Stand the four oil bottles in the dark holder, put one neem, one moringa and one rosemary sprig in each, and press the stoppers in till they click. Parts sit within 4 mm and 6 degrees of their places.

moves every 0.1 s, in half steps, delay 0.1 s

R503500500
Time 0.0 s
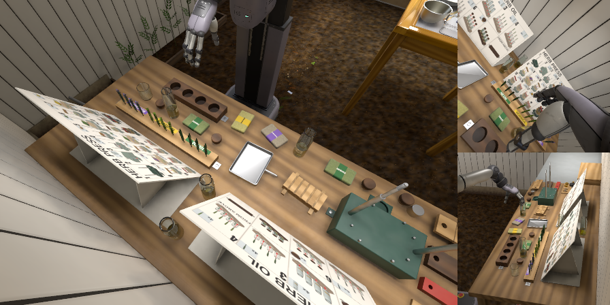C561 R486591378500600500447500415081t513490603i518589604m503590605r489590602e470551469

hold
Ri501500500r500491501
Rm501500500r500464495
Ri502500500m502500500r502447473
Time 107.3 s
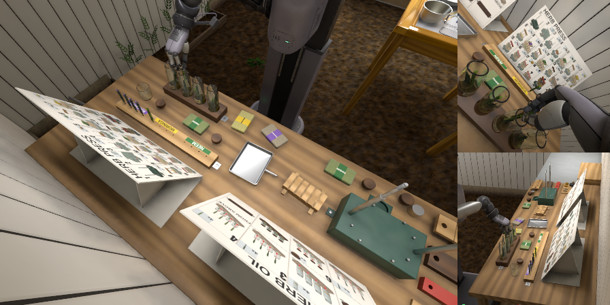C561 R463622400500600500442500419002t514532605i520545605m505547605r492535551e461583494

hold
Rr500500501
Rt499504499
hold
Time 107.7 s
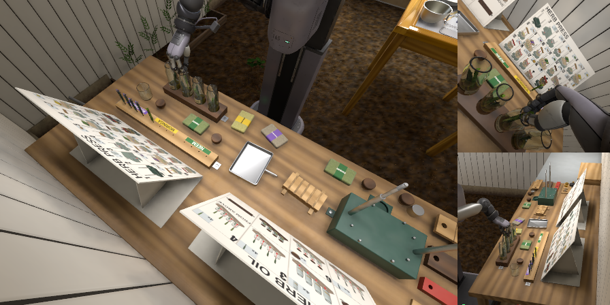C561 R463624400500600500442500419002t514532605i520544605m506548606r492535552e461584494

Rt500502499i500499500m500498499
Rt501500500i500501500m500499500r500500499
Rt500499500i500502500m500502500
Rt500497500i500503500m500503500
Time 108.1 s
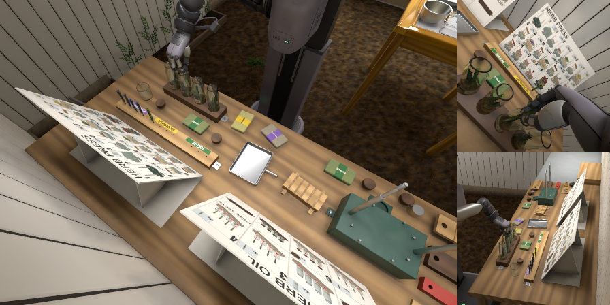C561 R463624400500600500442500419003t514531605i520545606m506548606r492535552e461584494

Rt500496500i500504500m500504500
Rt499492500i500509500m500507500r500500501
Ri500509500r500499503
Rt499496500r500499503
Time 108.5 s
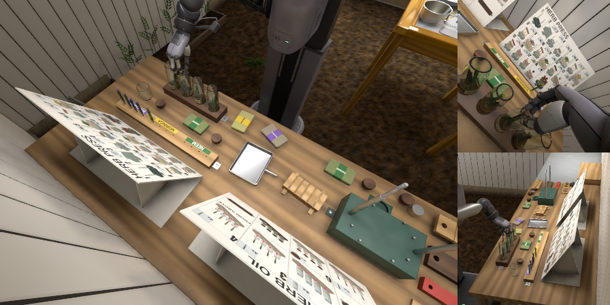C561 R463624400500600500442500419015t513525605i520551605m506554606r492535552e461584494

Rm500501500r500499503
hold
hold
hold
R500488500
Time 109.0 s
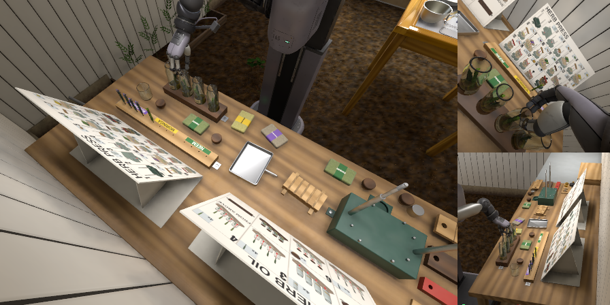C561 R463624400500600500442500419020t513523605i520556605m506556606r492533555e461584494

R499468498
R482456484
R456458461
R434470435
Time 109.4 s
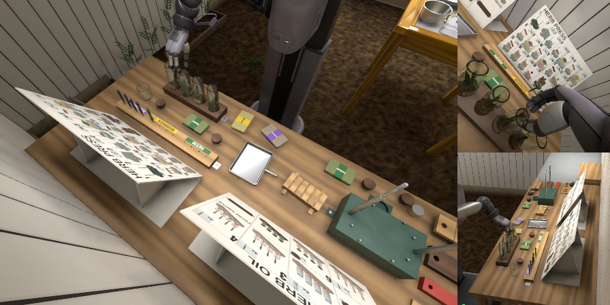C561 R462621400500600500442500419021t513523605i520556605m506556606r492533555e461583493

R419484413
R416496403e495478410
R416504396
R423514402
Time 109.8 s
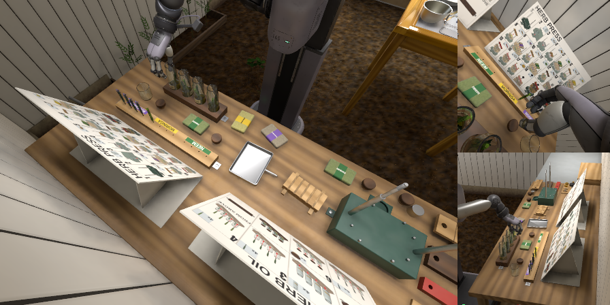C561 R450617388501600501442501419021t513523605i520556605m506556606r492534555e461577482

R435526417
R451540437
R464550454
R475558469
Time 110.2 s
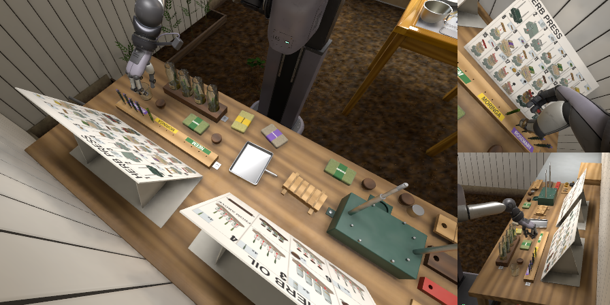C561 R438621373501600501442501419021t513523605i520556605m506556606r492534555e461577467

R484564480
R490564487
R498562494
R500546497
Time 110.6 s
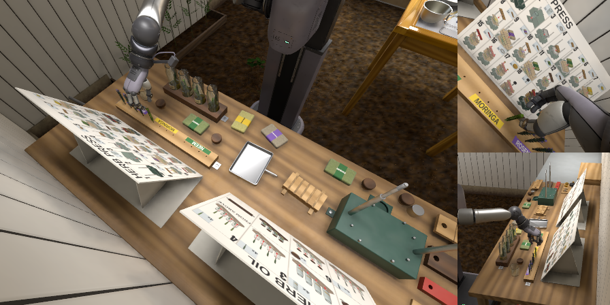C561 R435631369500600501442501419021t513523605i520556605m506556606r492534555e460581462

R503528500
hold
R503502500
hold
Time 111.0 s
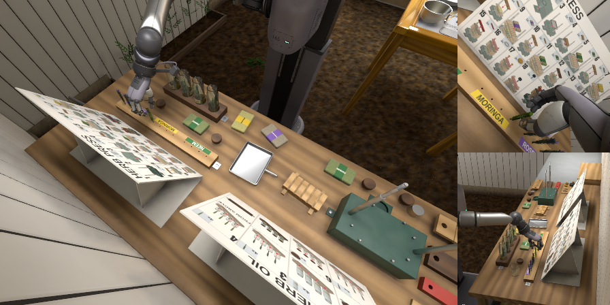C561 R434637369500600500442500419021t513523605i520556605m506556606r492534555e460583462

hold
Rt500507500i500494500m500494500
hold
Rt500507500i500494500m500493500
Rt500506499i500494499m500493499
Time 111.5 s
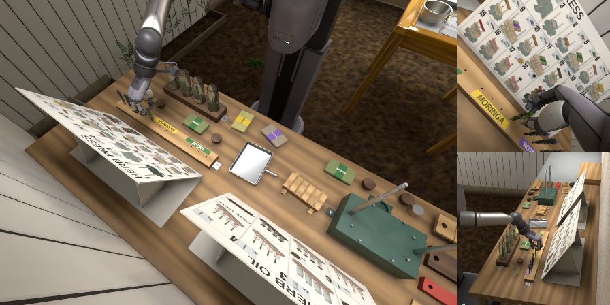C561 R434637369500600500442500419010t513528605i520551606m506551606r492534555e460583462

Rt500506499i500494499m500493499
Rt500503500i500495500m500498499
Rt500500499
Rt500505498i499499499m499497498
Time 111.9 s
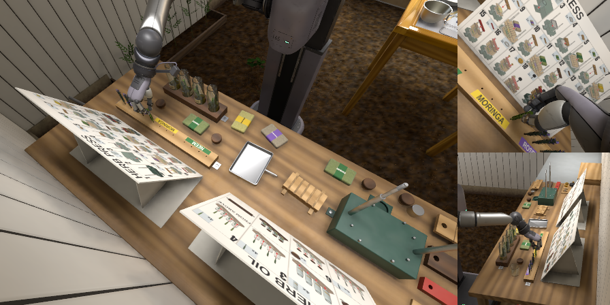C561 R434637369500600500442500419003t513531605i521546606m506547606r492534555e460583462

Rt500507498m499496499r500500498
Rt500506498i499501499
R503486500t500505499i499499500r500500497
R503462500
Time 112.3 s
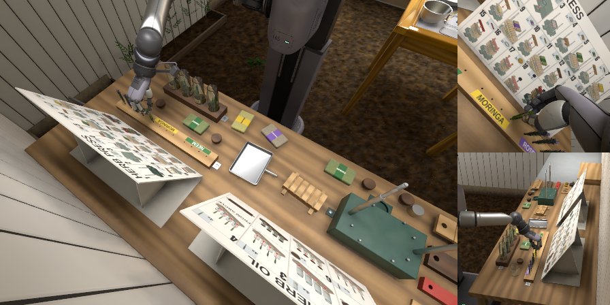C561 R434637369500600500442500419002t513532604i520547605m505546606r492534553e460583462

R502428503t499504499i500497499r500501498
R505396506
R510376520
R518370539
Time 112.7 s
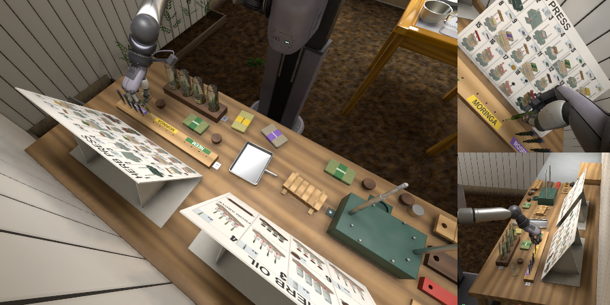C561 R435625369500600500442500419002t513532605i520546605m505546606r492534551e461580463

R528384567
R537402593
R545426612
R548442623t499505498
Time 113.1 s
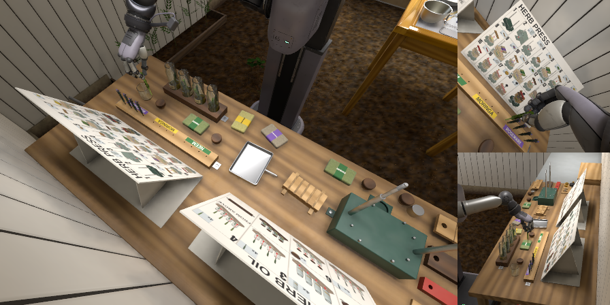C561 R439607380500600500442500419002t513532605i520546605m505546606r492535551e462574472

R550458626t499506498r500500499
R550470626
R544490608t499505498i499498499m500496498
R533514581
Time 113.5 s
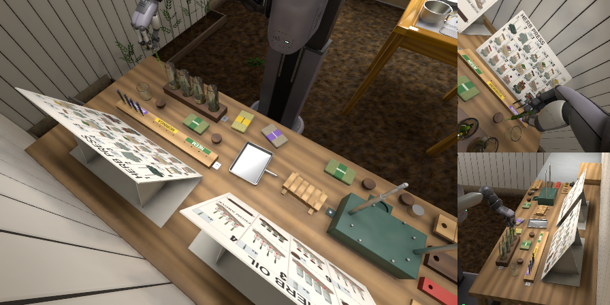C561 R446600401500600499442499419001t513532604i520546605m505546606r492535550e462577490

R521526550
R511522524
Rt499505499m500497499
Rt499504499i500499500m500498499
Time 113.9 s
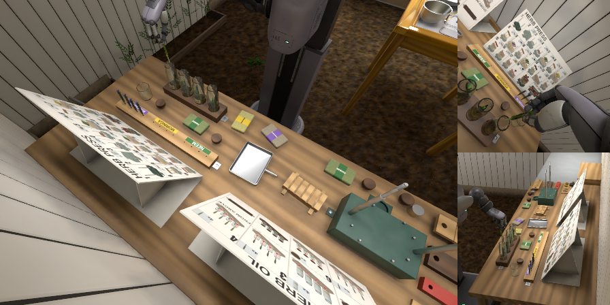C561 R450603409500600500442500419002t513532604i520546605m505546606r492535550e463584500

hold
hold
R502522499
R502546499
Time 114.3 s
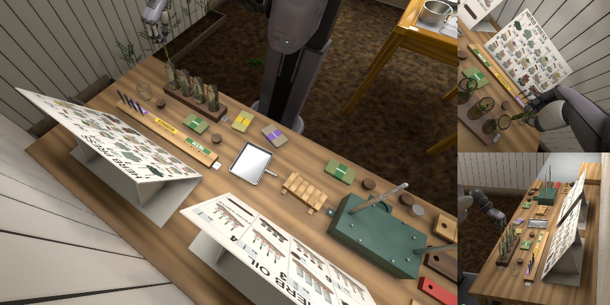C561 R450603410500600500442500419002t513532604i520546605m505546606r492535550e463584500

R502578499
R504594499t499503499r500500501
R506594498
R506578498
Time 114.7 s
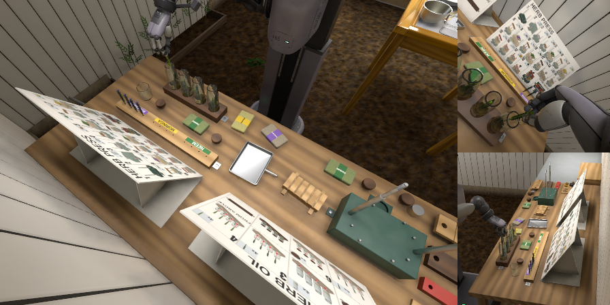C561 R450616410500600500442500419002t513532604i520546605m505546606r492534551e463588502

R506550498r500500501
hold
hold
hold
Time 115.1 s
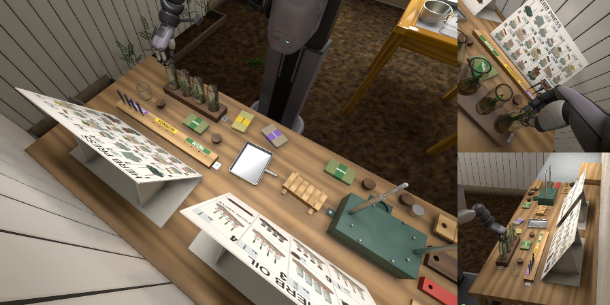C561 R450624409500600500442500419002t513531605i520546605m505546606r492534552e463592503

hold
Rt499502499m500498499
Rt500501500i500499500m500499500
Rt500499500i500501500m500501500
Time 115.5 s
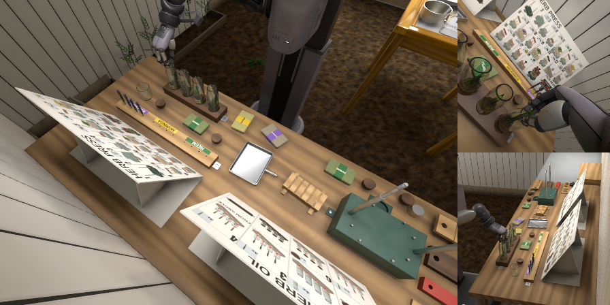C561 R450624409500600500442500419003t513531604i520546605m505546606r492535552e463592503

Rt500498500i500503500m500502500
Rt500497500i500504500m500504500
Rt500495500i500505500m500505500
Rt500493500i500506500m500508500r500500502
